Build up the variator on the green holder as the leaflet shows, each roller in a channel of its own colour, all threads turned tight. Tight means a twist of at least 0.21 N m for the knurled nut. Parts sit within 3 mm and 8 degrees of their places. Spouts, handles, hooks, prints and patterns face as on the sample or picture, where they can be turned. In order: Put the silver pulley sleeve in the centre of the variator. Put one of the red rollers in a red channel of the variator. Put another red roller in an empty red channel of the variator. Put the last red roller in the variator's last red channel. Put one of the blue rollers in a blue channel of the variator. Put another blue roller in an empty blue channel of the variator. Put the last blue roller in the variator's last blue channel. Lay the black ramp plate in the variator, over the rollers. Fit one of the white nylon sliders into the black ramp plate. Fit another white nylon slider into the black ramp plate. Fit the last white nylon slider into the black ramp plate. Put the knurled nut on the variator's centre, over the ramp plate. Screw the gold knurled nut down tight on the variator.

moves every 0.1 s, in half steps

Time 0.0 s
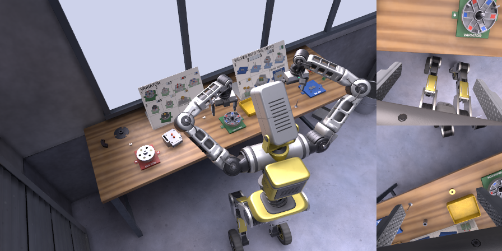C550 R619757508500600500403500475110e679724474 L529775496500600500597500525110e478733446

hold
B500500497
B500500488
B500500475
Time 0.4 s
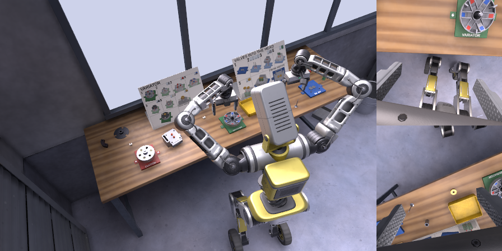C550 R621757508500600500403500477110e680724473 L530776497500600500597500523110e479733448

B500500462
R502500499 L503500501 B500500451
R502500499 B500500442
B500500435
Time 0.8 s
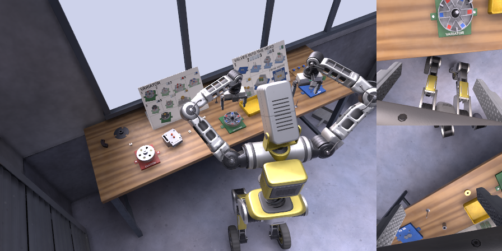C550 R636757501500600500400500493110e687724459 L545776505500600500600500507110e485733463

R502500499 B500500429
B500500424
B500500422
B500500423
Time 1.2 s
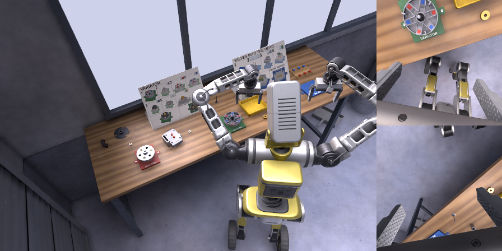C550 R655757487500600500401500516110e695724435 L567776512500600500599500484110e499733484

B500500426
L500500500 B500500430
B500500436
B500500445
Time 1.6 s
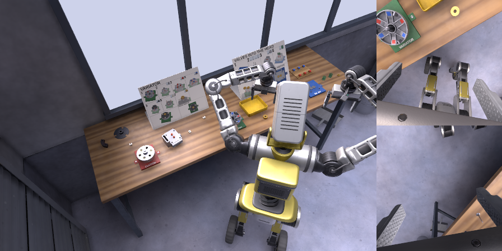C550 R668757472500600500407500536110e697724412 L588776514500600500593500464110e516733501

B500500455
B500500466
R499500503 L498500501 B500500478
B500500490
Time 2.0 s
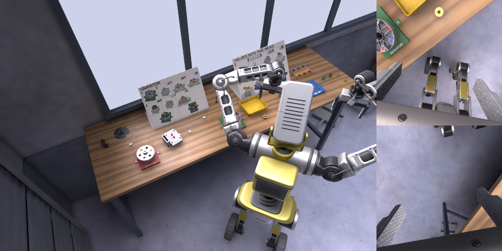C550 R673757464500600500410500544110e696724400 L597775513500600500590500456110e526733508

B505500495
B515500489
B527499479
B538499469
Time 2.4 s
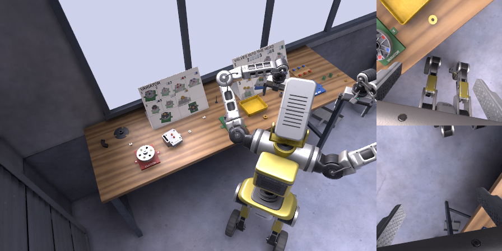C550 R679757467500600500412500548110e698724401 L605775520500600500588500452110e531733515

B547499461
B555498454
B561497450
B565497447
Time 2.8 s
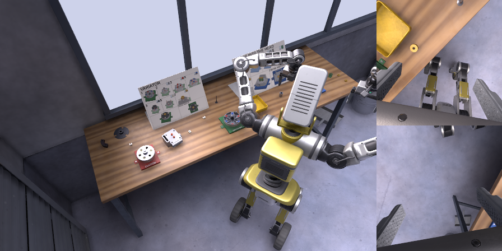C550 R698757475500600500420500560110e707724407 L632775538500600500580500440110e557733542

R502500499 B566497445
B565496445
B563496447
B559497451
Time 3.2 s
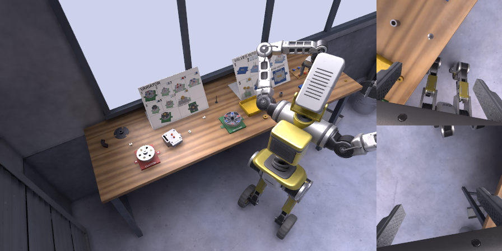C550 R721757480500600500430500572110e719724411 L666776553500600500570500428110e593733569

B552498457
B543499464
B534499472
R497500499 B523499481
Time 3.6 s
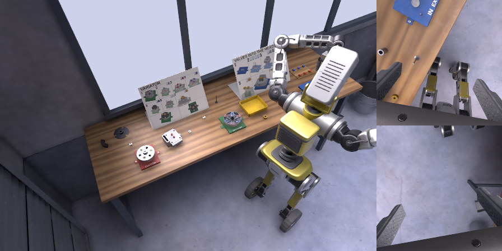C550 R736757482500600500438500579110e727724413 L688776560500600500562500421110e620733585

B512500490
B503500499
L495498499 B499500506
B499500513
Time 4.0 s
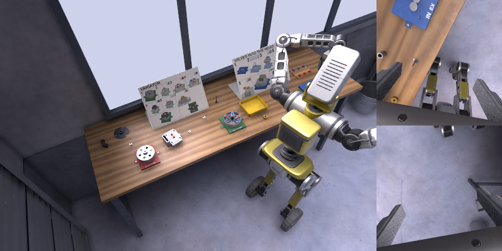C550 R736757483500600500438500578110e729724414 L689775560500600500562500422110e623733586

R501500502 B501500520
B502500526
B502500532
B501500537
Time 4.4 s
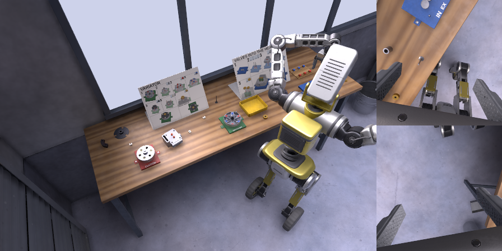C550 R736757492500600500432500573110e734724422 L682775565500600500568500427110e615733585

L498500501 B501500543
R498500501 B502500549
B502500554
B502500559
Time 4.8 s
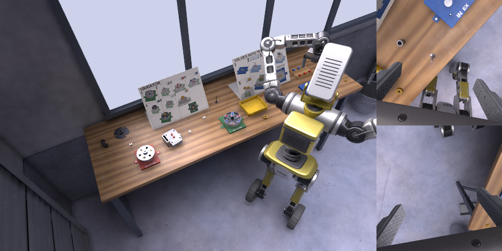C550 R732757507500600500421500562110e741724437 L668776571500600500579500438110e600733582

B502500563
B502500568
R501500502 B503501572
B503501575
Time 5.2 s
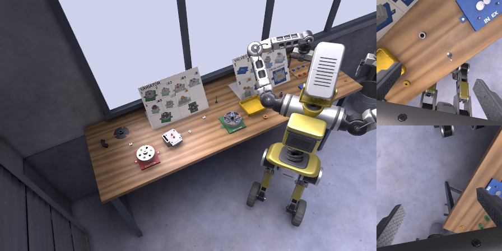C550 R724757527500600500410500544110e747724459 L648775576500600500590500456110e579733573

L498500501 B503500577
B502500580
B502500582
B502500584
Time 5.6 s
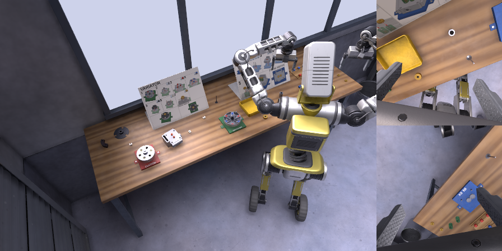C550 R710757548500600500402500521110e748724487 L623775577500600500598500479110e558733557

B503500585
R500500500 B503500586
B503500585
B503500585
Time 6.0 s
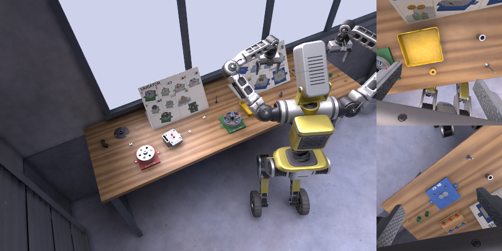C550 R689757565500600500400500495110e742724516 L598775571500600500600500505110e540733535

B503501584
B503501583
B502500581
B502500579
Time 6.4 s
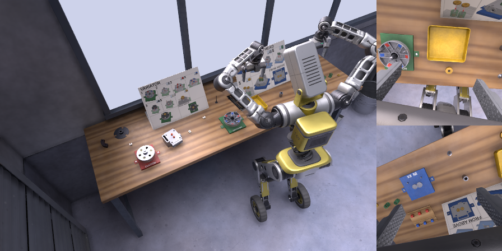C550 R669757575500600500404500474110e729724542 L579776561500600500596500526110e529733510

B502500576
B503500572
B503500568
B502500565
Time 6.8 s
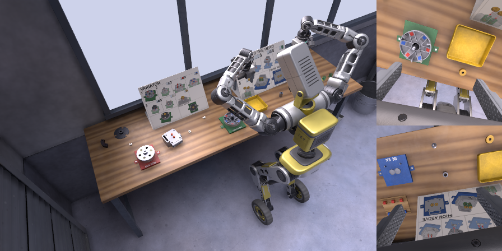C550 R644757581500600500413500451110e713724561 L560775546500600500587500549110e524733487

B502500561
B502500556
B502500550
L501500502 B501500545
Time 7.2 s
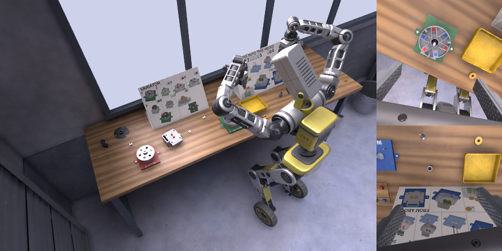C550 R629757582500600500421500439110e697724574 L551775534500600500579500561110e525733468

R502500499 B501500539
B501500534
B501500528
B501500521
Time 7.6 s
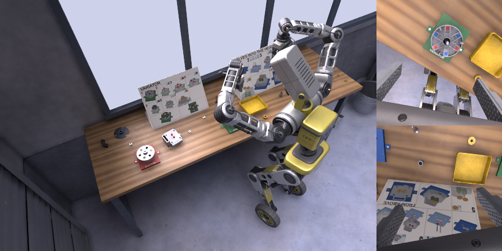C550 R617757580500600500428500430110e687724580 L545775525500600500572500570110e526733457

B500500514
R503500501 L501500502 B500500508
hold
hold
